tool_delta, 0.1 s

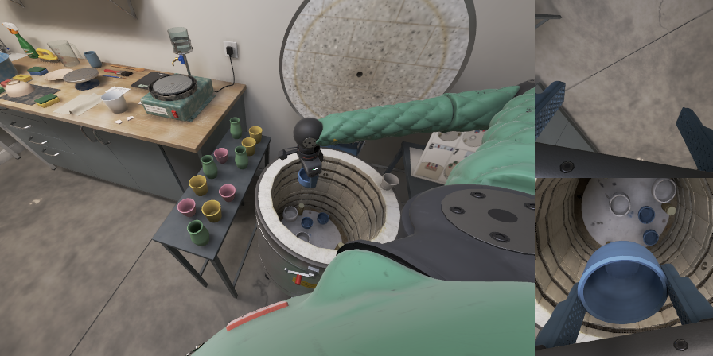R 155 582 492, 17 98 5, -25 0 97, 71. L -865 214 39, 0 100 0, -87 0 -50, 110. Base. Head -30 50. Camera 1267, 0 77 64, 100 0 0

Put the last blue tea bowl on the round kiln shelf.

R446501515500500502494 L500500500500500500500 B500500500
